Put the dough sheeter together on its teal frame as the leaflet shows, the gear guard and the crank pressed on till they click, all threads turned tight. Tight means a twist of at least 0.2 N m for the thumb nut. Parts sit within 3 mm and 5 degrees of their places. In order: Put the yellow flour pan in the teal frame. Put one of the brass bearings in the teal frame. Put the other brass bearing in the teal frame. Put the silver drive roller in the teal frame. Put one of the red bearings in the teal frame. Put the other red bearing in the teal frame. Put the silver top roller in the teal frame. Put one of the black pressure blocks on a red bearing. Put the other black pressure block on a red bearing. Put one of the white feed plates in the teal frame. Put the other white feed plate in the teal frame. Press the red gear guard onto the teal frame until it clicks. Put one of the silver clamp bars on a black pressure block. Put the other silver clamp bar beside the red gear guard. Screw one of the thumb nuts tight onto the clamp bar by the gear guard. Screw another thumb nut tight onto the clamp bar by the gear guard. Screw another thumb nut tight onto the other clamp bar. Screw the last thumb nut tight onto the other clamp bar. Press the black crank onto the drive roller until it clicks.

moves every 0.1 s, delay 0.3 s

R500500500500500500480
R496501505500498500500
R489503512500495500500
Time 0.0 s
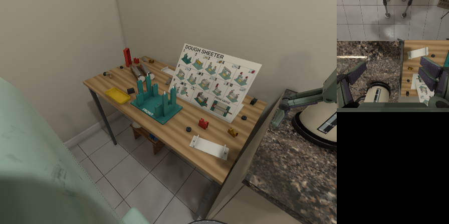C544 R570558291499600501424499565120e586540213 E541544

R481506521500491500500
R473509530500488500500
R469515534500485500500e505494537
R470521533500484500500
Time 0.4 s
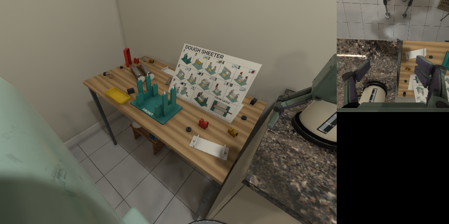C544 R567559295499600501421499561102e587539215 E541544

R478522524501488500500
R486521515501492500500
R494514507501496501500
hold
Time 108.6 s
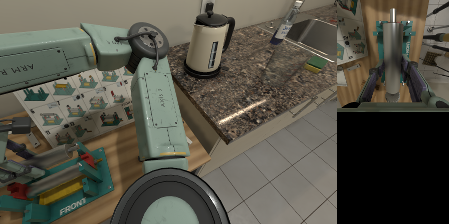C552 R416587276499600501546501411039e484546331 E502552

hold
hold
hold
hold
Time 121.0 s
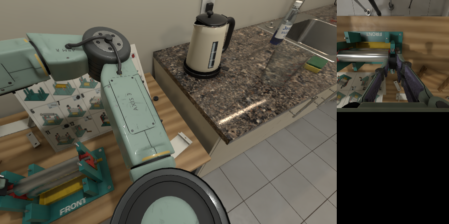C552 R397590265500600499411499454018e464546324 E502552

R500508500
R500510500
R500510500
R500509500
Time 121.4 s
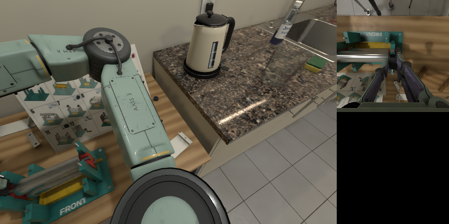C552 R397591265500600499411499454018e464546325 E502552

R500507500
hold
hold
R500503500500500499510
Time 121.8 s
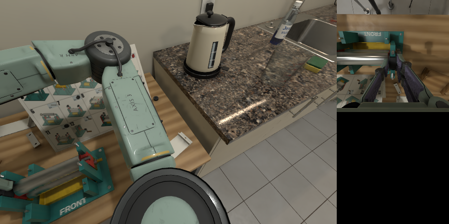C552 R397595265500600499411499454018e463548325 E502552

hold
hold
hold
R501493501
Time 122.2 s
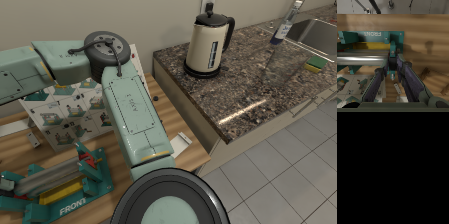C552 R397596265500600499411500454023e463548325 E502552

R501483501
R503472508
R506464519
R511464531500501500514
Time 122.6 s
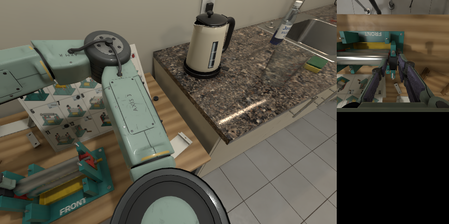C552 R397594266501600499411500454028e463548325 E502552

R515471540
R516478547500501500500
R517484548e535496507
R518486550500501499500e537489503
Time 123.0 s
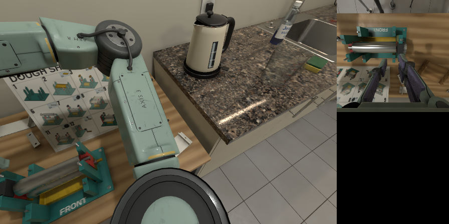C552 R401579276500600499411499455032e470543326 E502552

R518486549e533493503
R519486549501501500500
R518487548501501500500e528493499
R518486548501501499500e527488495
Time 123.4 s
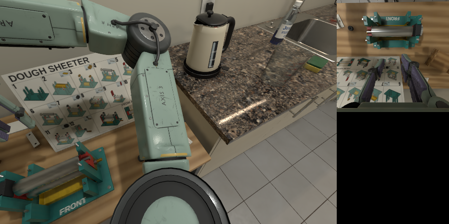C552 R408571298500600498410499456042e485541329 E502552

R520485549501501499500e523491496
R519486548501501500500e517498499
R519486549501502500500
R519487549e513494496
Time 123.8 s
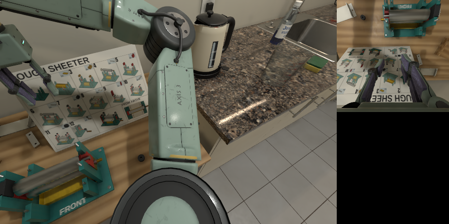C552 R417565319500600498410499457042e498538329 E502552

R519489549e512488493
R519491549501501500500e507492496
R518493549e501498499
R517496551501502500500e496500501
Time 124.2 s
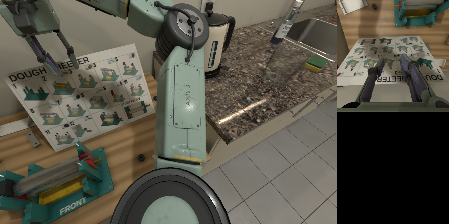C552 R426559341500600499409499459042e505537328 E502552

R516498552e493499500
R516502551501501500500e490500501
R517507550501501500500
R520513548
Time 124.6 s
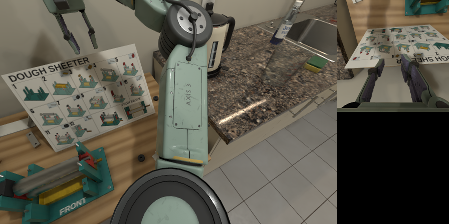C552 R434556363500600498408499461042e507536327 E502552

R522519545501501500500
R523525540502502500500
R525532536
R525536531501501499500
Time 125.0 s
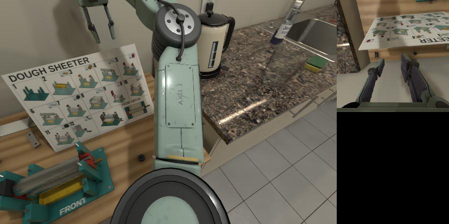C552 R443560384499600498408499462042e502537328 E502552

R524540526
R521545522501501500500
R517549518
R514551513
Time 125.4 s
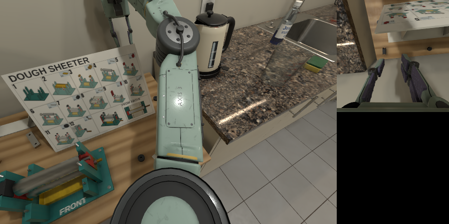C552 R454574400500600498407499464042e503543331 E502552

R510552509
R506550507
R503544504
R502533502
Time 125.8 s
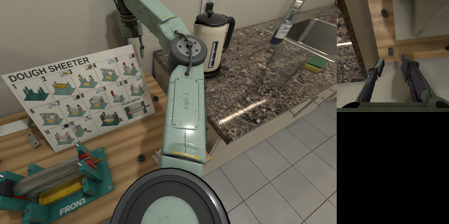C552 R462596406500600499406500465042e510554334 E502552

R501521500
R500511500
R500506500
R500502500
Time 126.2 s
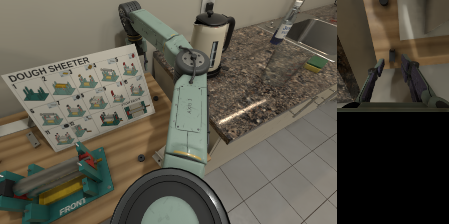C552 R463613408500600499406500465042e514564335 E502552

hold
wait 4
R500508501500501500500
R500516502
R500519502
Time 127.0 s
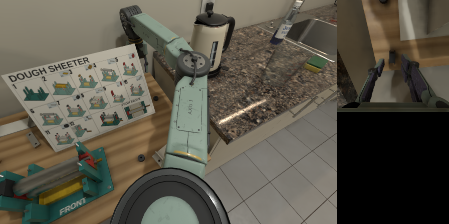C552 R463616408500600499406500465042e515565335 E502552

R500518502500501500500
R500514501
R500508501500500500467
R501505501
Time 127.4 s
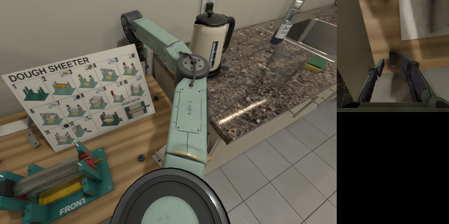C552 R463621408500600499406500465042e515568335 E502552

R500503500
R500502500
hold
hold
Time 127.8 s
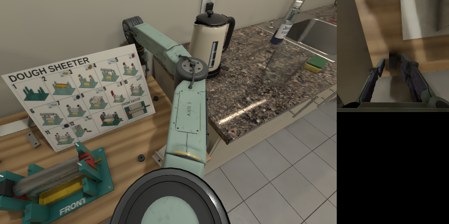C552 R463626409500600499406500466037e515570335 E502552

hold
hold
hold
R501488500
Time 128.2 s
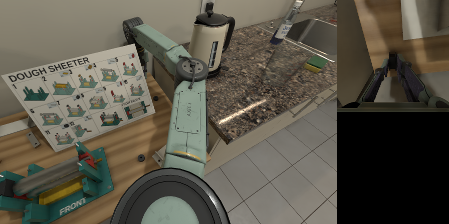C552 R463626409500600499406500466019e515570335 E502552

R503475500
R507461502
R512453503
R514448502500499500500
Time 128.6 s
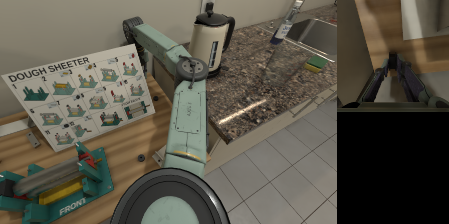C552 R463625409500600499406500466018e515569335 E502552

R515447499
R516451492500499499500
R518453483499498499500
R518457474
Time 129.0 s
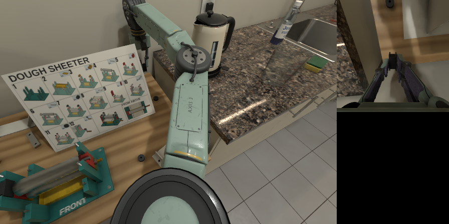C552 R468605410499600500406499465018e515560334 E502552

R518461467499499500500
R516467462499498500500
R514471457
R508476453499499500500
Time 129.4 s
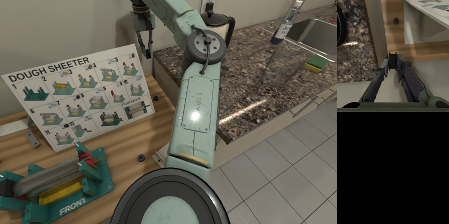C552 R476584403500600500407500463018e521549330 E502552

R501480450499498500500
R494487449
R488493449498499500500
R482497448498499500500
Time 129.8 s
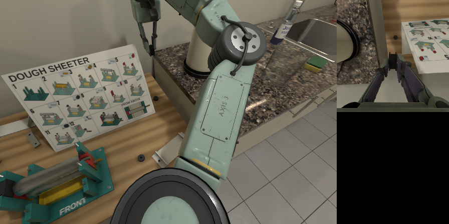C552 R481570385500600501408500461018e537543322 E502552

R479500450498499500500
R476503450499499500500
R474505450499498501500
R475505452
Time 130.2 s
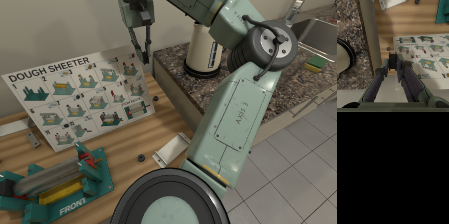C552 R476566362500600500409501459018e545540316 E502552

R475506451
R473506451499499500500
R473506451
R473506451499499501500e486488502
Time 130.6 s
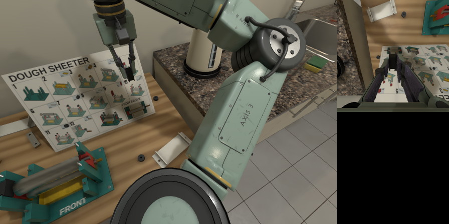C552 R466567341500600500410501457018e546538314 E502552

R474507451e483489504
R474507452499499501500e476500513
R473509451e469502516
R473513453e464506519
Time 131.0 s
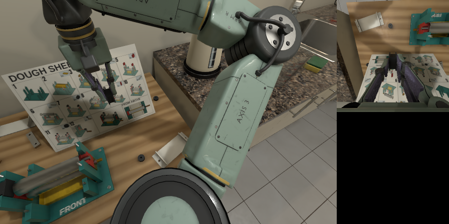C552 R454570319501600501410501456018e540533315 E502552

R475516455499499501500e463505517
R481522464e466512517
R486525474e474515515
R492522485
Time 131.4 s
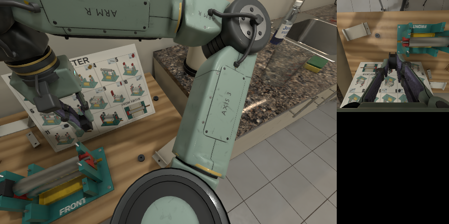C552 R443574299501600500411501455018e527533321 E502552

R497514495
R499508499
R499505500
hold
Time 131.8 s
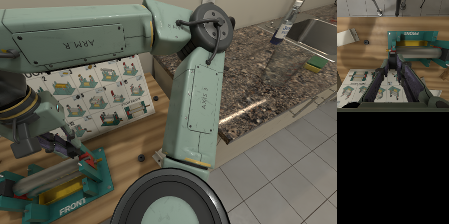C552 R437583287500600500411500455018e516537326 E502552

hold
hold
hold
hold
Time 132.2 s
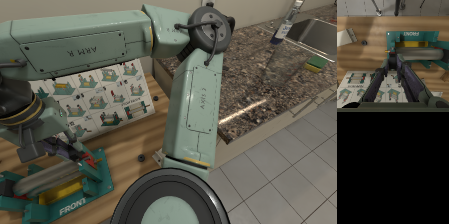C552 R436586287500600499411499455018e516538327 E502552

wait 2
R500502500499499500500
R500504500
R501505500
R501506500
R500504500
R499502500
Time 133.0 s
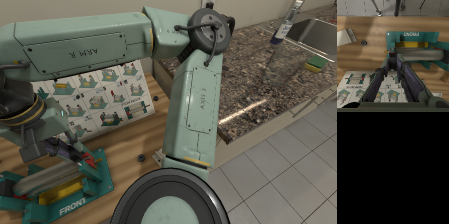C552 R436587287500600499411499454018e516539327 E502552

R499503500
R500504500
hold
hold
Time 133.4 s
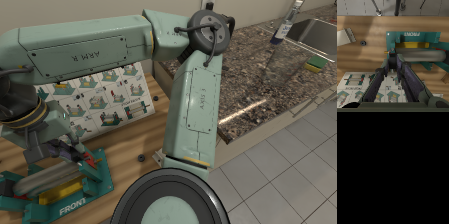C552 R436589287500600499411499454018e516539327 E502552

R500500500
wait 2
R500504500
R501508500
R501509500
R500509500
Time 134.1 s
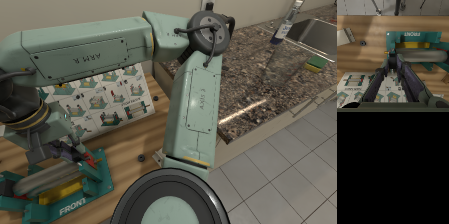C552 R436590287500600499411499454018e516540328 E502552

R500511500
R500513500
hold
R499513500
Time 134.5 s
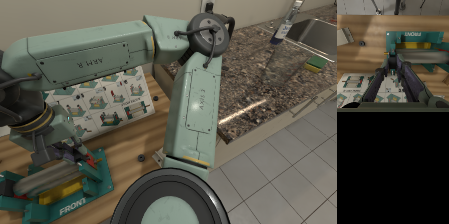C552 R436592287499600499411499454018e516541328 E502552

hold
hold
R499506500
R499499500
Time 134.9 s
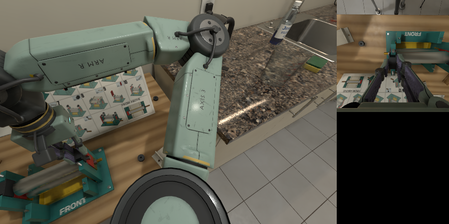C552 R436592287499600499411498454018e517541329 E502552

R499491500
R499485500
R499486499
R499490500
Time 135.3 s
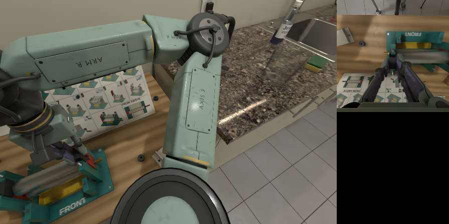C552 R436591287500600499411499454018e517541328 E502552

R500494500
hold
R500499500
hold
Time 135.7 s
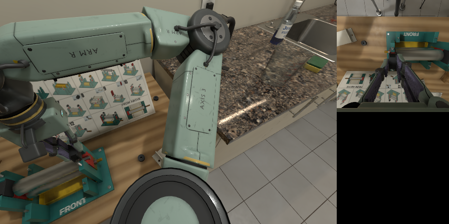C552 R436586287500600499411499454018e516539327 E502552

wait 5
R500502500499500499500
R501504500
R501505500
R501506500
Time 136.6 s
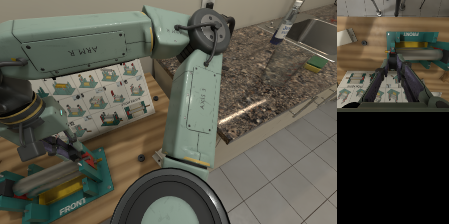C552 R436586287500600499411499454018e516539327 E502552

R500505500
R499503499
R499503499
R500504500
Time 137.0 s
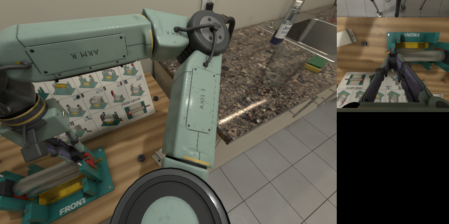C552 R437588287501600498411499454018e516540328 E502552

hold
hold
hold
R500504500
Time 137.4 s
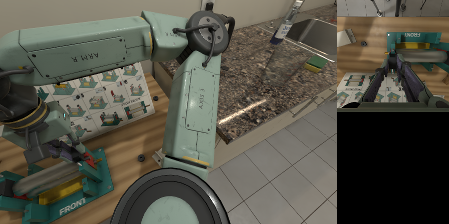C552 R436589286501600498411500454018e516540328 E502552

R500508500
R500510500
R500510500
R500509499
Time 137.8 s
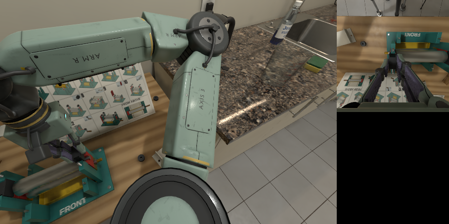C552 R436590287501600498411500454018e516541328 E502552

R500512499
hold
R500513500
hold
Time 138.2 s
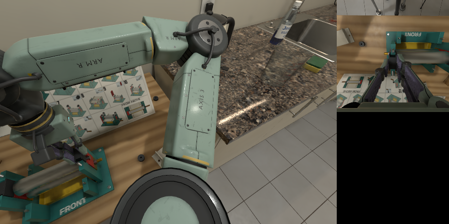C552 R436592287500600498411499454018e516542329 E502552

hold
R500505499
R500499499500500497500
R500498499501500496500
R500498499502500497500
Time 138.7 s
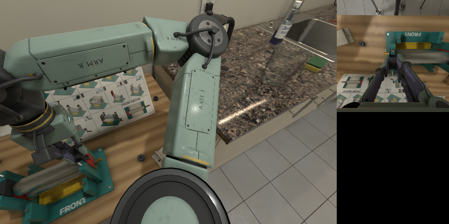C552 R436592287500600498411499454018e516542329 E502552

R500501499501500498500
R500504500
R501506500
R501507500499500501500
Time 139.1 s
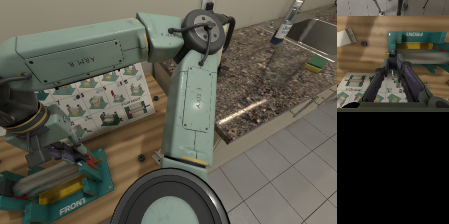C552 R436592286504600500411503454018e514539328 E502552

R501508500
hold
hold
R500502499501500498500
